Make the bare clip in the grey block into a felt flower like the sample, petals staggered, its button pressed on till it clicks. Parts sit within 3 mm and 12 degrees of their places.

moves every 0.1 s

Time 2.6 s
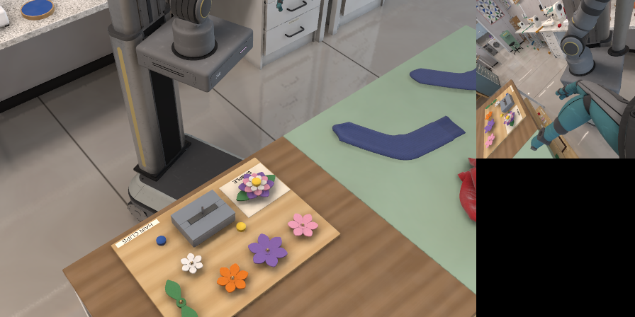C548 R540695577496541409413543523080t513490603i518589604m503590605e490658631

R500500499
B500497498
B501489494
B502478488
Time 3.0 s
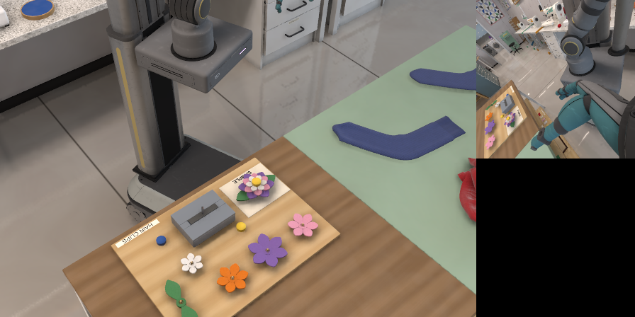C548 R539695575495540409413543523080t513490603i518589604m503590605e490658629

B503468482
B503458476
B504450471
B504443468
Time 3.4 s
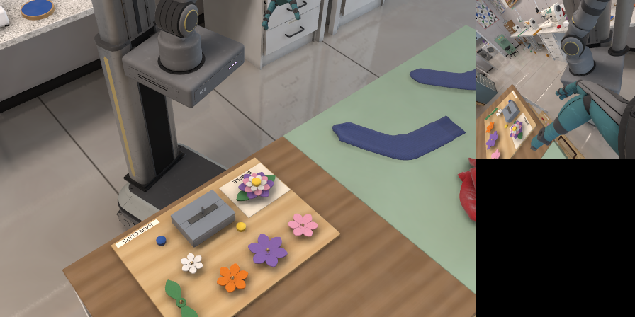C548 R526695550488541409415543531080t513490603i518589604m503590605e483658611

B504438465
B504434463
B504433462
B504433462
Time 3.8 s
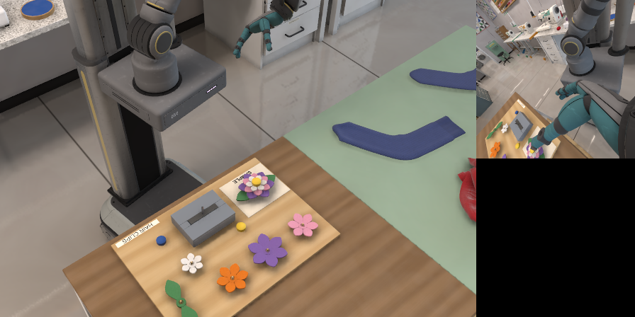C548 R508695521479541411418543539080t513490603i518589604m503590605e470658583

B504435463
B504439465
B504445469
B504453473
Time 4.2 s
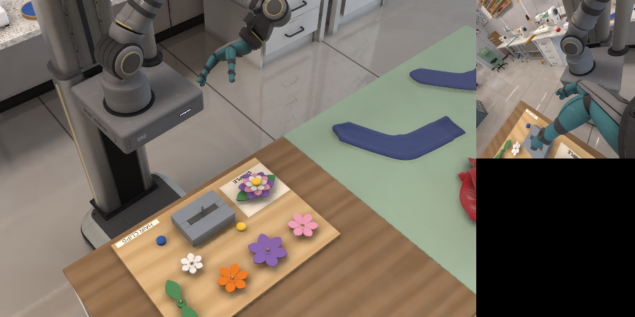C548 R483695489469541414423543548080t513490603i518589604m503590605e454658558

B503461478
B502470483
B502481489
B501492495
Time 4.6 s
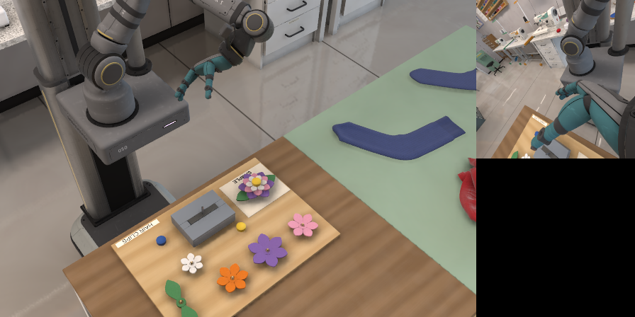C548 R472695477465541416426543551080t513490603i518589604m503590605e445658546

hold
hold
hold
hold
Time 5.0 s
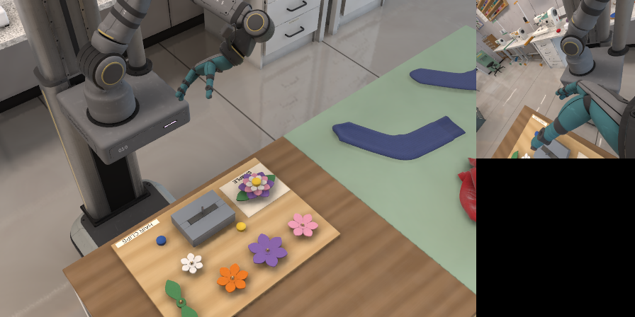C548 R473695478465541415426543551080t513490603i518589604m503590605e445658546

hold
Ri499500500m500496500
Ri498500500m500476497
Ri496500500m501455480
Ri496500500m501456466
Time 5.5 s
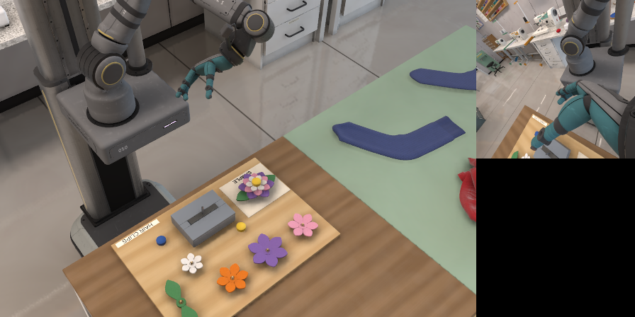C548 R473695478465541415426543551074t513490603i516589604m504563601e445658546

Rm501473463
Rm501491480
Rm501498493
Rm500499495
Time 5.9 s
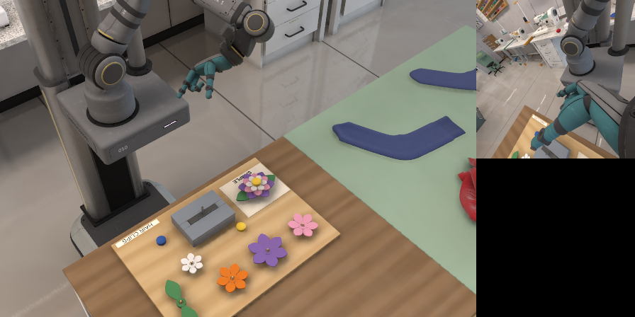C548 R473695478465541415426543551060t513489603i513588604m505537567e445658546

R499500498t500502501i500498501
R498503492t500507501i500492501
R496507482t500512501i500488501
R492513468t500512501i500488500
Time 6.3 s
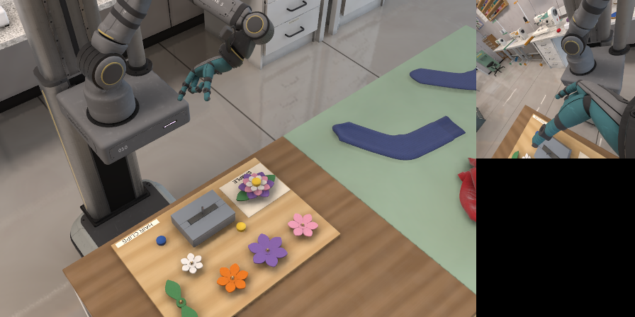C548 R473696476465541416426543551050t513495604i513579606m505536562e446658545

R489518454i500489500
R486523442t500505499i500489500e519509480
R484527434t500503498i500489500e524513475
R483530430t500507499i500496500e526516469
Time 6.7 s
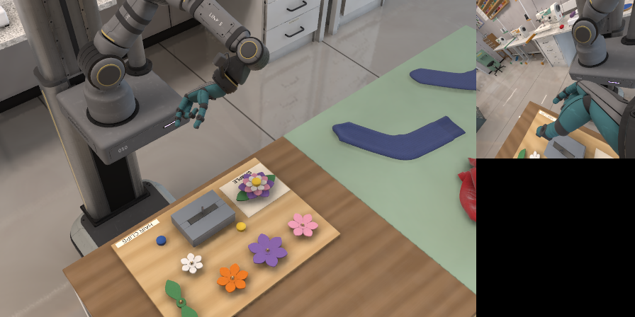C548 R469702462465541416426543552034t513504605i513567606m505536562e452661539

R482530428t500510500i500496500e526518463
R482530427t500502500i500498500e524520458
R482530427t500509499i501487497m500500499e522523454
R483530429500497500500t500501500i500499500m500501500
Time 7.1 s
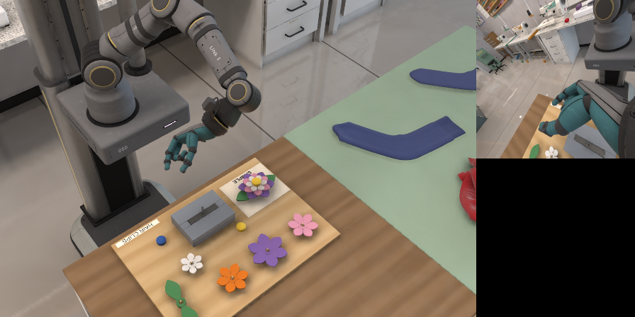C548 R463713435464541416426542552023t513512605i513559605m505536562e460668525

R483529433501494501500t500504500i499502500e509518453
R485525445504484505500t500502500m500500501e496501465
R487519457506473509500e485485478
R490515468508464512500e477474490
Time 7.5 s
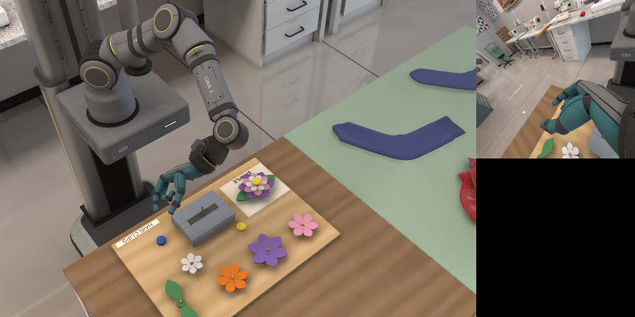C548 R458722415474542413417537542020t513516604i513561605m505537562e461670512

R492513473508460513500e473471493
R494513475509459513500e473473494
R494513475509458513500e475477493
R495513476509459513500e477482492
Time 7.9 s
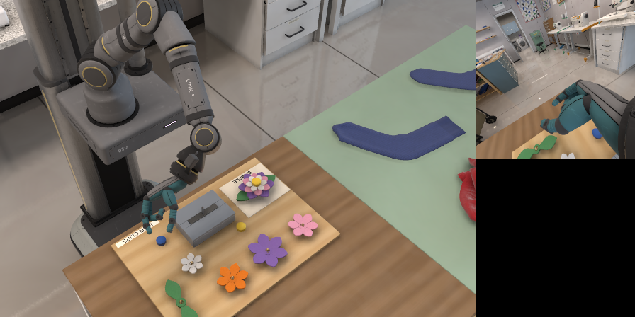C548 R456727406508549413402520503020t513517604i513561605m505536563e453662509

R496514476509459514500e480487490
R496515476509459514500
R497515476509459514500
R498514479508464512500e501504490
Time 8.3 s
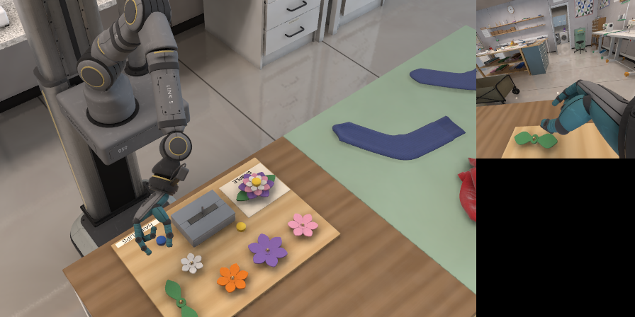C548 R456732398536561430409506459020t513517604i513561605m505536563e448659506

R498513483507469510500e495502484
R498514486507473509500e478495475
R498516486508472510500e457490463
R501516482508468511500
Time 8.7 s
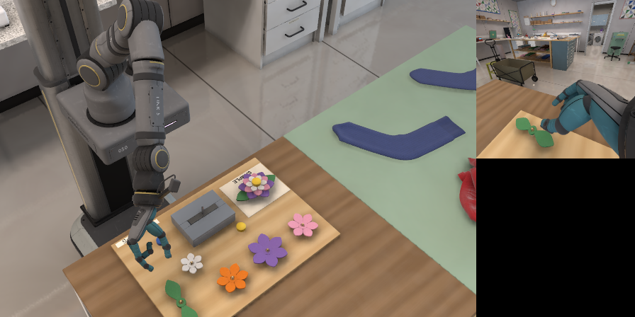C548 R456738393549572451428502431020t513517604i513561605m505536563e443659498

R504517479506469510500
R508522477504475508500
R509524480502484505500
R509523486
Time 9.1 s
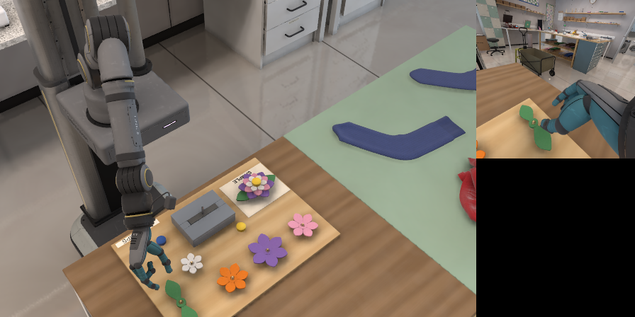C548 R457746387553580471451500413020t513517604i513561605m505536563e429661484

R507516493500496500500
hold
hold
hold
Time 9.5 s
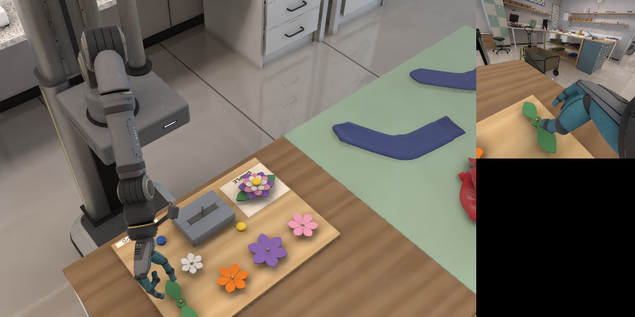C548 R459750385554580473454501411020t513517604i513561605m505536563e427664480

hold
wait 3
R506509497
R512518495500500501500
R517527493
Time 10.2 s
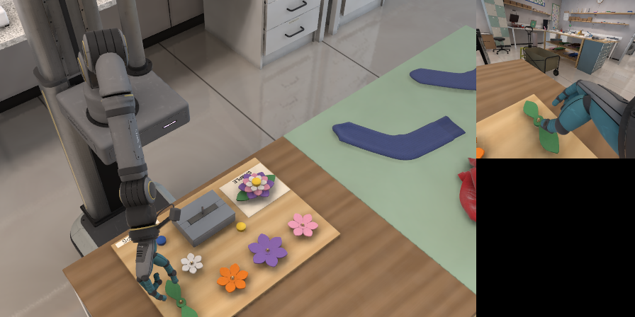C548 R461752385554580473454500411020t513517604i513561605m505536563e429666479

R518529493
R513526495
R507519497499501500500
R503511499
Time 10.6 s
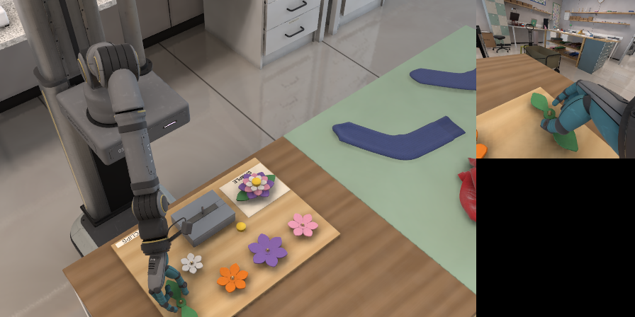C548 R465761383553580473454500411020t513517604i513561605m505536563e433672475

hold
R500502500500500500500
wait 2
R499499500
Rt500505500i500496500
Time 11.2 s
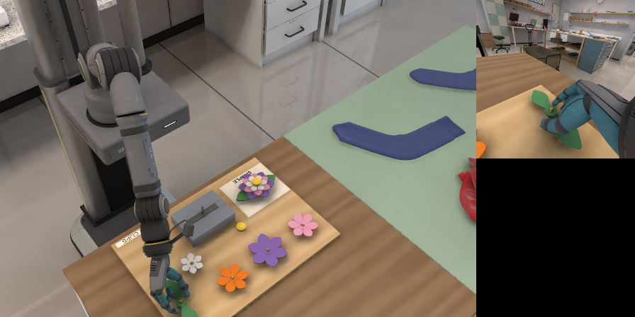C548 R466762383553580472454500411020t513517604i513561605m505536563e434673475

hold
Ri500496500
Rt500504500i500496500
Ri500496500
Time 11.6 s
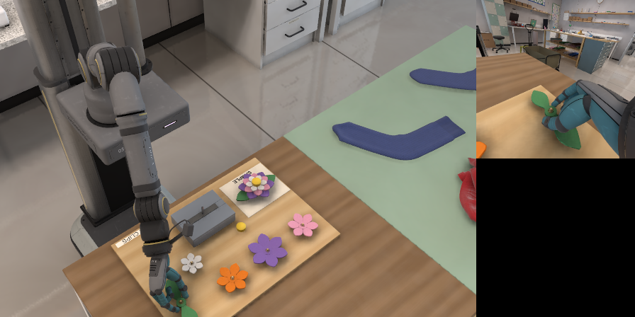C548 R466762383553580472454500411013t513521604i513558605m505536562e434673475

Rt499504500i500495500
Ri500495500
Rt500499500i500499500
Rt501504499i501496499m500500499
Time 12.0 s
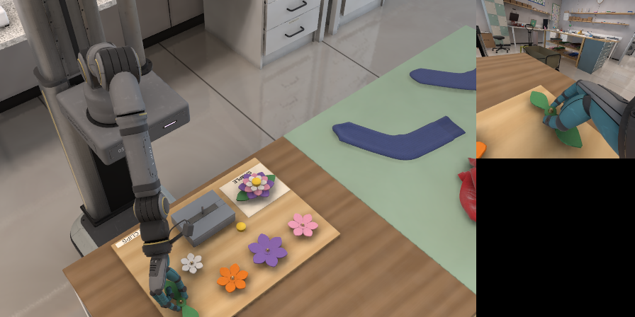C548 R466762383553580472454500411009t513523605i513554606m505536562e434673475

Ri501495498m500500497
R500497500t501507499i501494499
R500491500i500495499m500500497
R500481500m500500497
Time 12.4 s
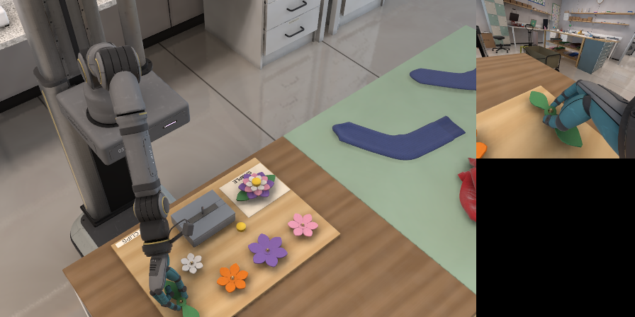C548 R466761383553580472454500411008t513524605i513553606m505536559e434673475

R500470501500501500500
R501466507500506500500m500500498
R502469516501513501500
R504472522501519501500
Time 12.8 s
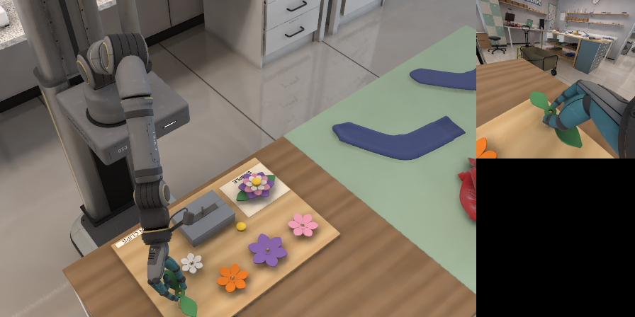C548 R466753384552580470451500413008t513524605i513554606m505537557e440668483

R506475528500524500500
R509476533498528500500e582553582
R513479540497532500500
R514483544497535500500
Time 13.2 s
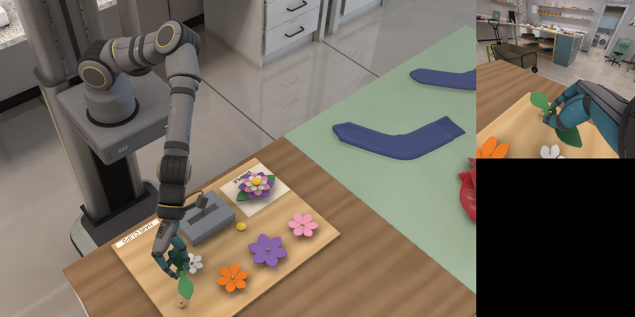C548 R467746395540581457426501433008t513524605i513554606m505537557e466681507

R514489547498537500500
R512494548498538501500
R511498548499538501500
R510499548499539501500
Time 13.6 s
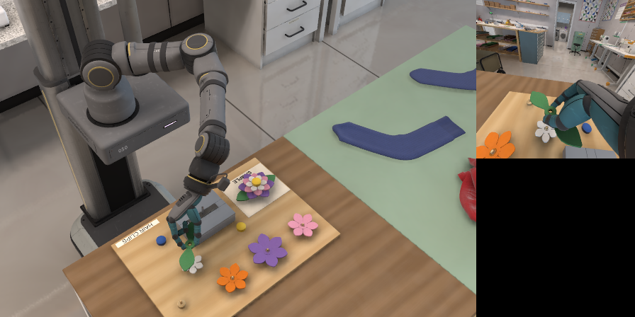C548 R471743411519580443405501469008t513524605i513554606m505537557e474702525

R510500548499539501500
R509501548500539501500
R510502547500536501500
R509505547501533501500
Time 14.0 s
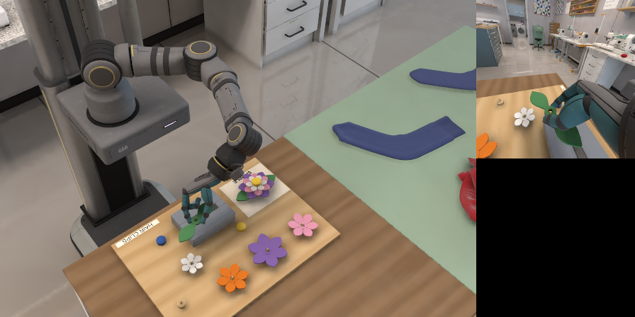C548 R474743427493580440401501512008t513524605i513554606m505537557e474708526

R508507542501526501500
R505509533501517501500
R503509521
R501506511
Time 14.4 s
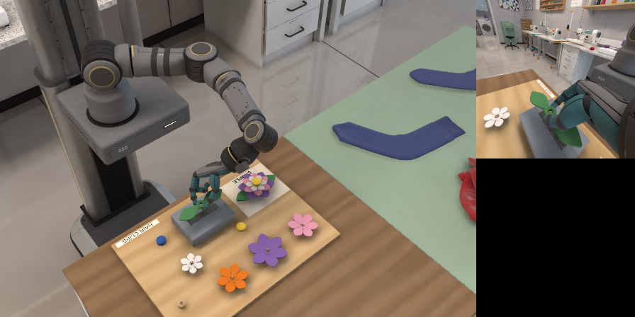C548 R476746439479580443406500535008t513524605i513554606m505537557e474710527

hold
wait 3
R499500499
hold
R498500498
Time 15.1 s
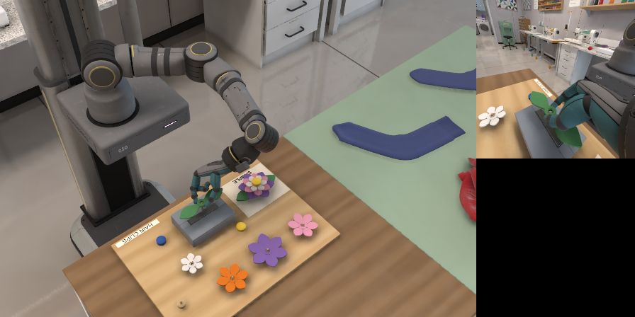C548 R476747440479580444406500535008t513524605i513554606m505537557e474710528

hold
hold
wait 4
Rt500505498m500501499
hold
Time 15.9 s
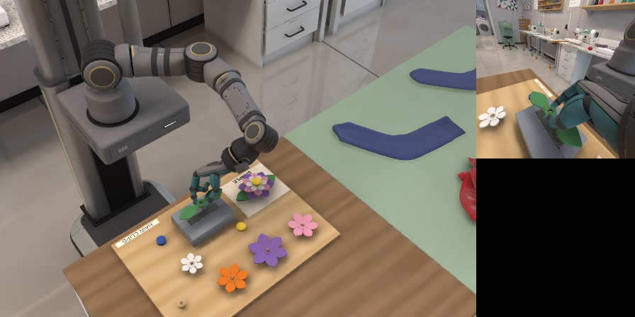C548 R476747440479580444406500535008t513524605i513554606m505537557e474710528

hold
hold
hold
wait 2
R501504499501505503500
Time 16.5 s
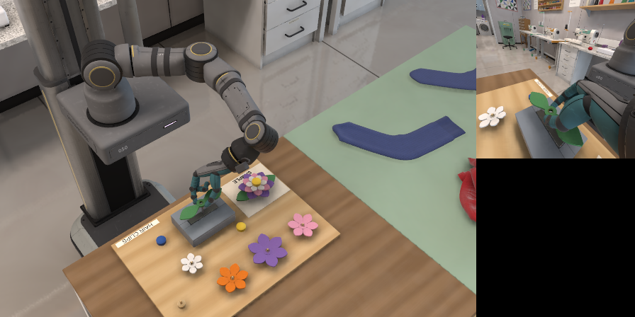C548 R476747440479580444406500535008t513524604i513553606m505538556e474710528

R503508499501508505500
R502508499501508505500
R501506499
R500506499
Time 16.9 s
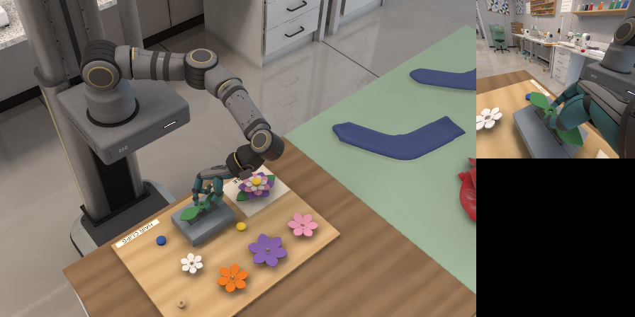C548 R477749440470579447410495543008t513524604i513553606m505538556e474712522

R500509499
R499512499
R499514499
R499513500
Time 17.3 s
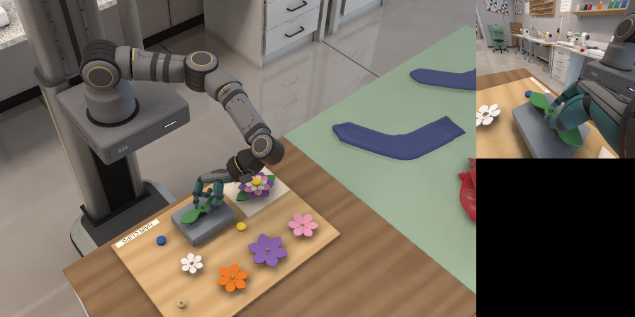C548 R477752440470579447410495543008t513524604i513553606m505538556e474713522

R500511500
hold
hold
hold
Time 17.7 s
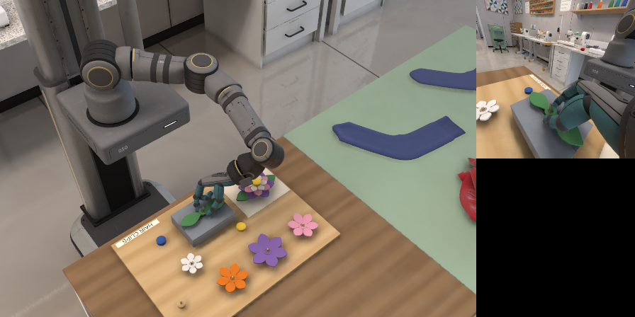C548 R477755440470579447410495543008t513525604i513554606m505538556e474714522

R499500499t500503500i501496499
R499499499t500501500i500498500
Rt500499500i500501500
Rt500499500i500501500
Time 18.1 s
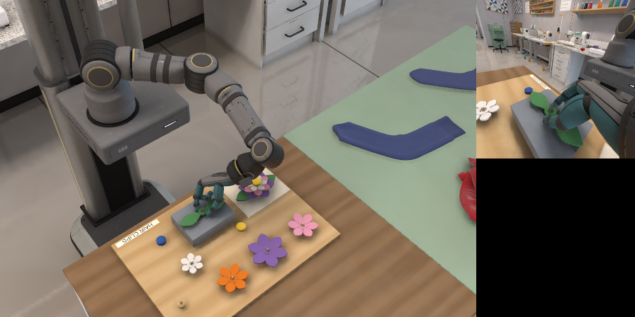C548 R477755440470579447410495543009t513524604i513554606m505538556e474714522

Rt500498500i500502500
Rt500497500i500503500
Rt500494500i500507500m500500501
Rt500489500i500511499m500499503
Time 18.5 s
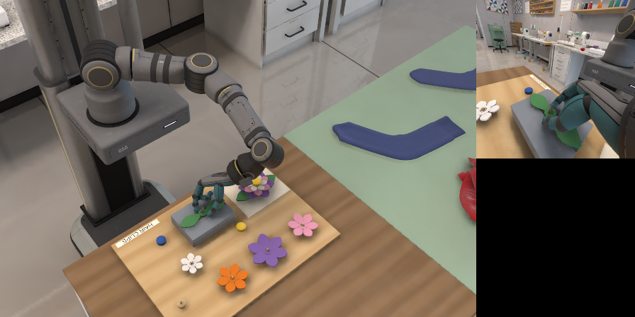C548 R477755440470579447410495543015t513520604i513558606m505538556e474714522

Rt500484500i500515499
Rt500480500i500517500m500500504
R499495499t499475498i500517500m500500504
R499486499t499478497i500512500
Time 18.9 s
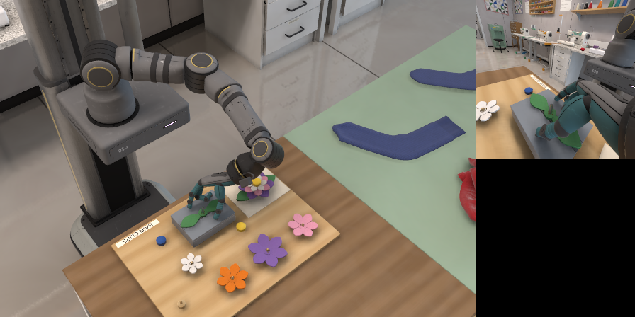C548 R477755440470579447410495543046t513499605i513578606m505537561e474714522

R502478497501495500500t499490499
R508473493501487500500t500502501i500501500
R512475490501478499500t500507502
R515482488500471499500e500494526
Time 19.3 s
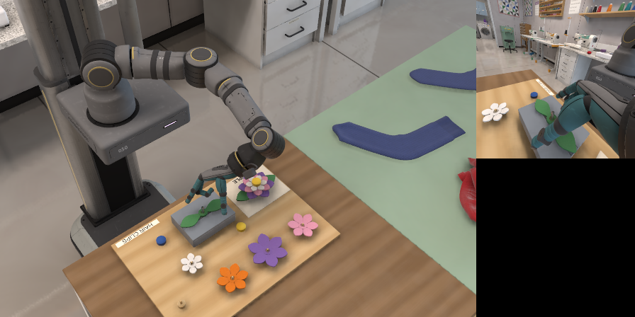C548 R479747438477580445405495532056t513491604i513584605m505537562e474711524

R516488487500467499500e498498530
R516494486500466499500
R516496485500465499500
R516499485500465499500
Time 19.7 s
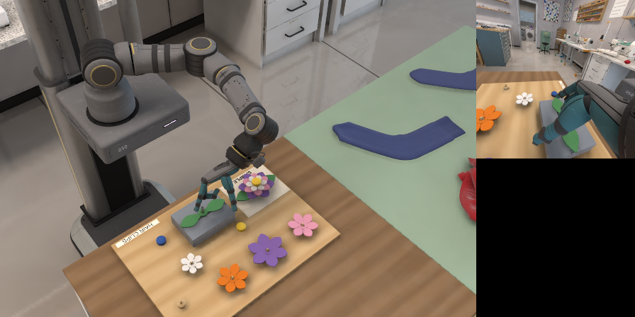C548 R485745433501580441400496493053t513495604i513584605m505537562e474709534

R517500485500465499500
R517501485500466499500
R517502484500466499500
R517503484501465499500
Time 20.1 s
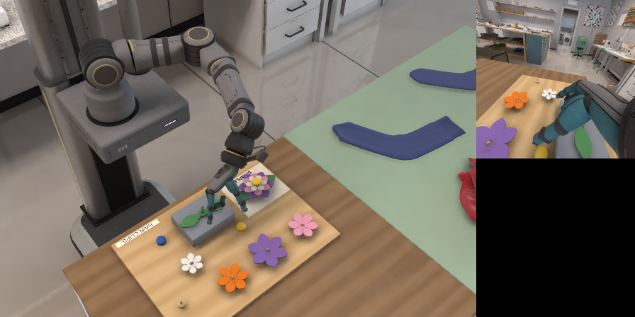C548 R492745429525581446411497454053t513495604i513584605m505537562e473705540

R516504483501465498500
R516506483501465498500
R515508483500466498500
R514511484501466499500
